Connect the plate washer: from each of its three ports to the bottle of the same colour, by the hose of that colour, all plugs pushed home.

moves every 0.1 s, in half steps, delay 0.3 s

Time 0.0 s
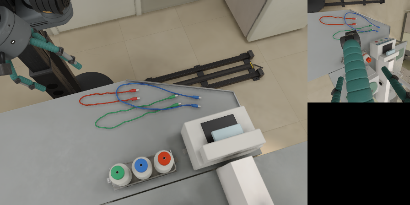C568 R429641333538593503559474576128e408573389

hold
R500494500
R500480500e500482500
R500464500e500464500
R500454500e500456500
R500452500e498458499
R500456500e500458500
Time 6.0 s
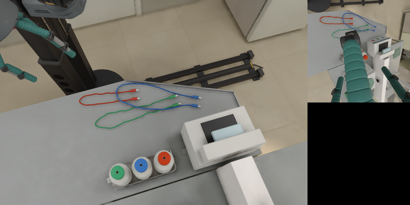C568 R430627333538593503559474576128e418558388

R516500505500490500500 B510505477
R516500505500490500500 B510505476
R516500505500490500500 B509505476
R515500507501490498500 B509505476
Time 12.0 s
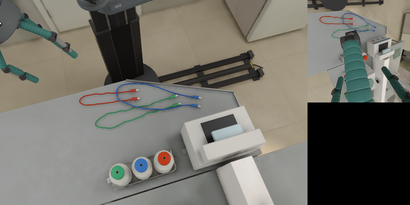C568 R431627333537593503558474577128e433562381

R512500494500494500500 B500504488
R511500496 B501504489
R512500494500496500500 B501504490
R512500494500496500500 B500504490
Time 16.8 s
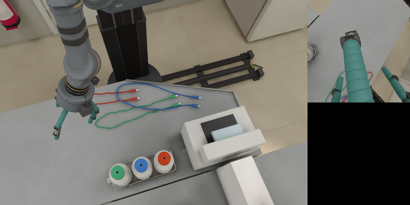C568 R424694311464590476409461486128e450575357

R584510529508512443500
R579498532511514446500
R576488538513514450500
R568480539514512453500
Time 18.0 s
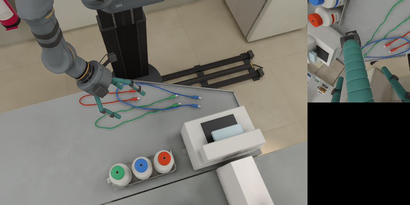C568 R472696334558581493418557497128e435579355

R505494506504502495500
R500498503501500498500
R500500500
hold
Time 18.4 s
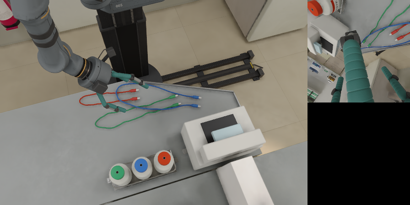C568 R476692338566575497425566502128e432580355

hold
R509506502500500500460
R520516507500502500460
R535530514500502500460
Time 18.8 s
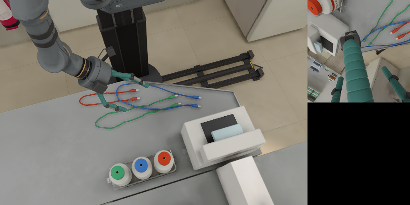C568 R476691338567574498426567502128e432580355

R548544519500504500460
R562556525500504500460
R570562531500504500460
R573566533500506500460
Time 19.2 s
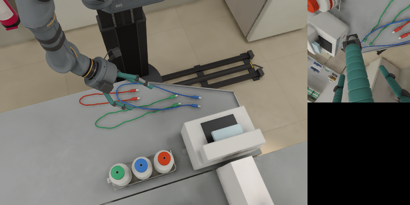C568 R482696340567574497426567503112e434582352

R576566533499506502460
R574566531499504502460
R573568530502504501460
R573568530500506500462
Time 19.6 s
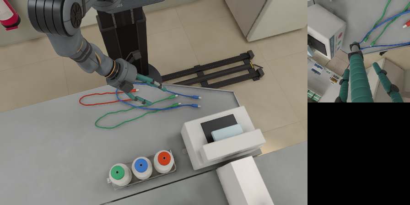C568 R497710347567574494427568506076e444595340

R574566531499506502500
R574566531499506502500
R574564529500506500500
R565556527500506500500
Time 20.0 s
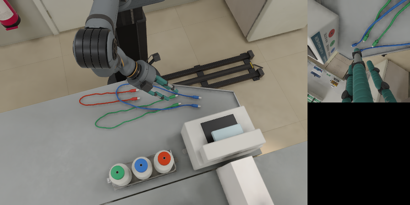C568 R513725354567574492427567509040e461616331

R553546523
R536534515
R524520508500502500500
R512508504
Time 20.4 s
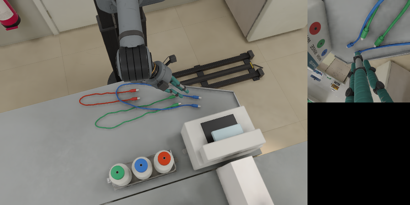C568 R528738360566574490427567512025e482634332

R503502502
hold
hold
hold
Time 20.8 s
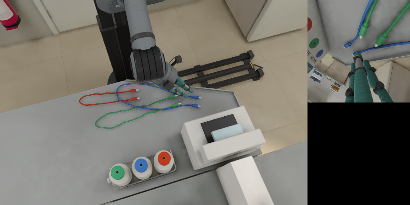C568 R533742362566574489427567512024e491640335

R507506498
R515514497
R524522495
R528528493
R524528495
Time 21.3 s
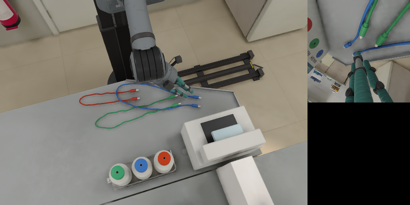C568 R533742361566574489427567513025e492640335

R517524498
R510516497
R506510499
R504508498500500500496
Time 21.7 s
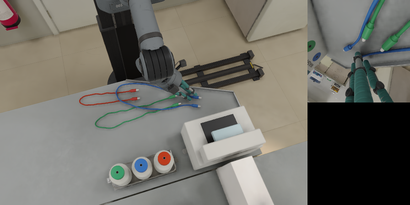C568 R539748360566574490427567512024e498643338

hold
hold
R504506501500500500500
R504506501500500500480
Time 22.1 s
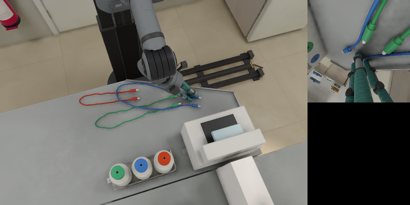C568 R540749360566574489427567512024e500645338

hold
hold
hold
hold
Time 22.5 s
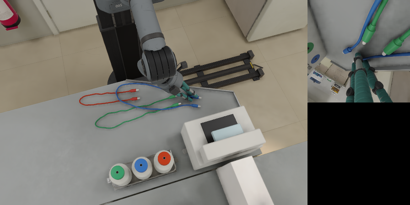C568 R540750360566574489427567512018e500645338

hold
hold
hold
hold
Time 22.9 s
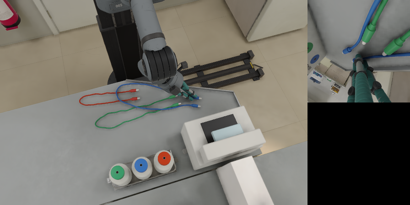C568 R540750360566574489427567512011e500645339

hold
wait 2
R502494501
R501486498
R498472493494498501500
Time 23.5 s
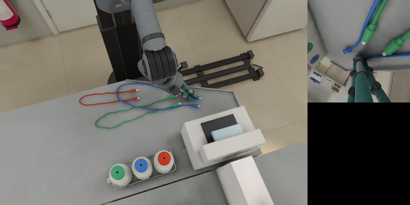C568 R540750360566574489427567512011e500645339

R491460488489496502500
R484450478480494503500
R479444469472492507500
R473442459464488511500
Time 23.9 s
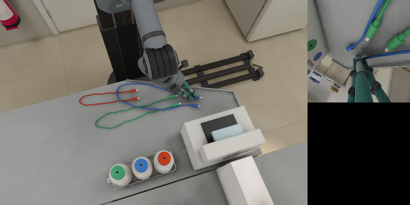C568 R540746359566574488426567510011e500642338

R470446457463486512500
R475460463469490511500
R482474474478494509500
R487480480484496508500
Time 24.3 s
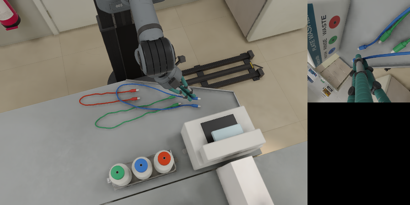C568 R535734352562574476422562490011e497632336

R489482482487496507500
R490480480485494506500e471474505
R482474474480492510500e449456521
R472462464471490518500e446434544
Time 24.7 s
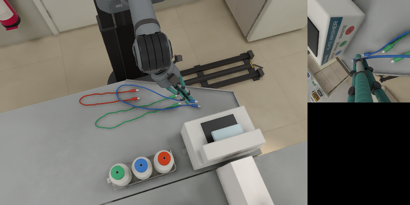C568 R531728346559574467419554477011e495627336

R464454455466488525500e464422551
R459452448467486527500e484424548
R458454443467486530500e495432546
R459454441470488533500e508434549
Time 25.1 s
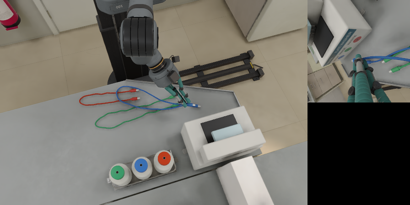C568 R526721340553573458416540463011e487617341

R458458443471488535500e514440548
R460460444472488537500e518446549
R458462443475488539500e521454551
R456464439477488540500
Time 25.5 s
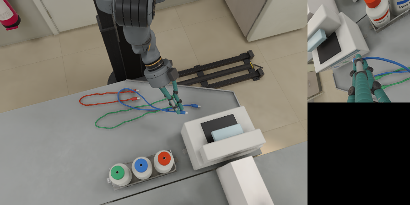C568 R517711328541573446415509448011e485602351

R455468440480488543500e527470543
R456472439484490543500
R455474440486490545500
R456478439489488544500
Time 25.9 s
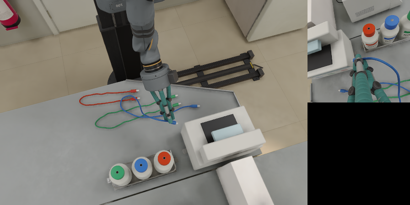C568 R508703315526572436423475441011e488592360

R455482438490488546500
R452486438495490546500
R452490438498490546500
R453494439500488546500
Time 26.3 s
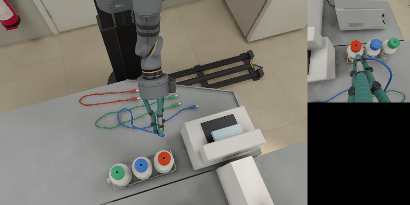C568 R498698302509572431442447438011e492587365

R458500443502490544500
R464508448502492537500
R476516459502494527500
R485522471501496518500
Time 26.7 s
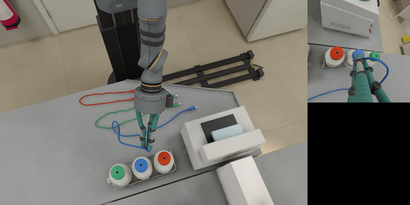C568 R488696289491571430468431435011e495588363

R493520480502498511500
R498514489
R501510496
hold
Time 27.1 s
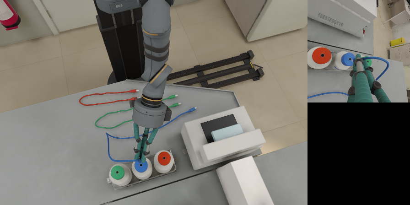C568 R483699281481569431483428433011e497594358

hold
hold
R500500500
hold
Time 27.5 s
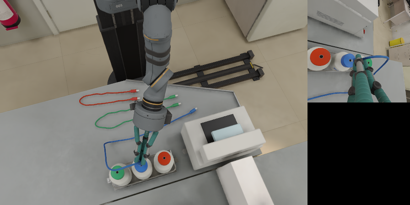C568 R483701280480569431484428432011e497596356

hold
hold
hold
hold
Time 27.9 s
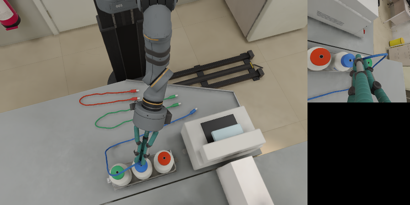C568 R483701280480570431484428432011e497596356

hold
hold
R500502500
R500506500497500500500
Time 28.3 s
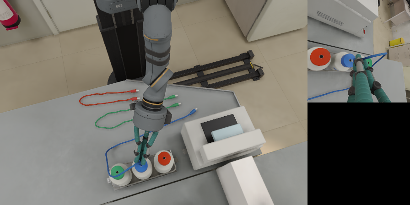C568 R483701280480570431484428432011e497596356

R501508498494500501500
R501510498
R501512498497500500500
R498512499
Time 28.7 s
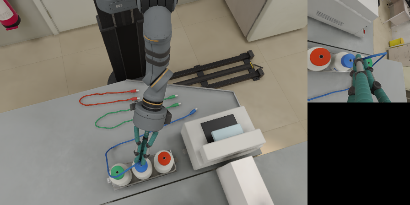C568 R483702280480569430484427433011e497597355

R498510499
R500510500
R500512500
R500514500
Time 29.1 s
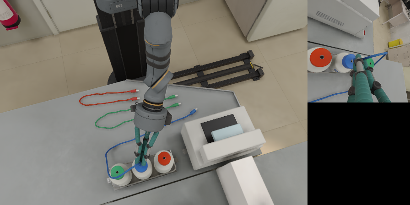C568 R483704279480567429484426435011e498600355

R500518500
R500520500503500500500
R499520502506500499500
R499524502507502498500
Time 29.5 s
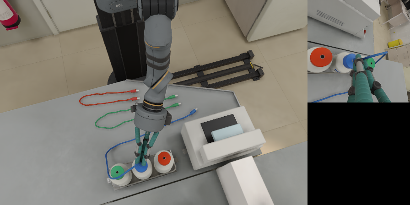C568 R483706280480567428484426435011e498602354

R500528503508502499500
R501502496500500500500
R500502497
hold
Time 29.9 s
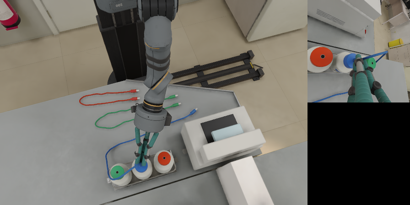C568 R483706280480567429484426435011e498602353

hold
hold
hold
R499518502503500500500
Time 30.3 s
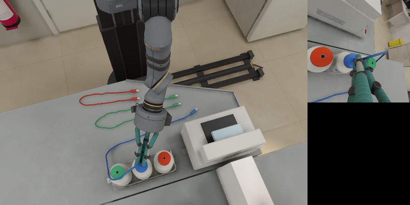C568 R483707280480567429484426435011e498602354

R498534506507500498500
R498544506510502497500
R497552508514502498500
R498546509
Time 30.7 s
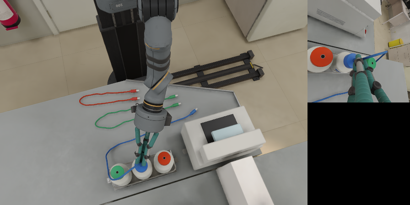C568 R483707280480567429484426435011e498602353

R497542508
R499520504506500499500
R499498502500500500500
R499492502
